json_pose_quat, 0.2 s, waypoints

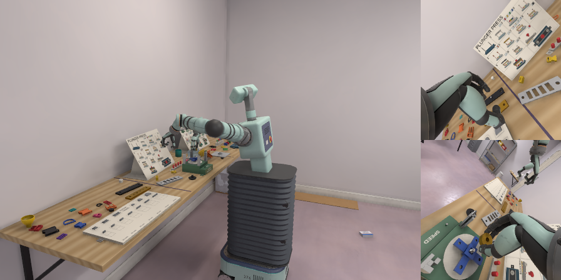R 463 30 163, -1 0 -100, 6 100 0, 21, tips 12 21 105, 20 55 105, 5 55 105. L 470 384 251, 0 0 -100, -100 0 0, 21, tips 14 -16 91, 14 -63 91, 6 -37 62. Base. Camera -419 1827 687, 38 -90 -22, -92 -39 1
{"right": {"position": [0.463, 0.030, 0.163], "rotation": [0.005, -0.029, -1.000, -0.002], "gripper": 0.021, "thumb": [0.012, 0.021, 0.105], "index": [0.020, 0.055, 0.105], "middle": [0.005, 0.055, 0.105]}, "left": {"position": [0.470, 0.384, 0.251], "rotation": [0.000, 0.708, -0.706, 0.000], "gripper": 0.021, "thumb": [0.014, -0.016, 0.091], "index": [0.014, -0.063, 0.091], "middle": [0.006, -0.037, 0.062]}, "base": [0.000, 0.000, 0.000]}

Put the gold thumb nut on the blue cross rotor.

{"right": {"position": [0.469, 0.023, 0.140], "rotation": [0.002, -0.003, -1.000, 0.001], "gripper": 0.006, "thumb": [0.014, 0.029, 0.103], "index": [0.019, 0.050, 0.105], "middle": [0.005, 0.054, 0.104]}, "left": {"gripper": 0.022, "thumb": [0.014, -0.015, 0.090]}}
